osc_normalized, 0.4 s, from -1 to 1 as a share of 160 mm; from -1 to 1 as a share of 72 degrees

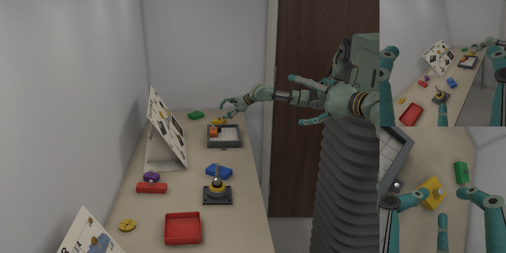R 497 -644 76, 70 -42 -57, -20 -89 41, 51, tips 0 -33 147, 29 17 147, -29 17 147. L 380 205 458, 49 -87 -10, -83 -50 27, 142, tips 0 82 147, 71 -41 147, -71 -41 147. Base. Camera 749 1150 799, -3 -91 -40, -100 5 -5

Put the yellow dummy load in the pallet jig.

[0.115, -0.061, -0.132, 0.000, 0.000, 0.000, 0.76, 0.000, 0.054, -0.003, -0.040, -0.023, -0.002, 0.049, -0.027, -0.002, 0.009, -0.002, -0.002, 0.000, 0.000, 0.000, -1.00, 0.000, 0.000, 0.000, 0.000, 0.000, 0.000, 0.000, 0.000, 0.000, 0.000, 0.000, 0.000]
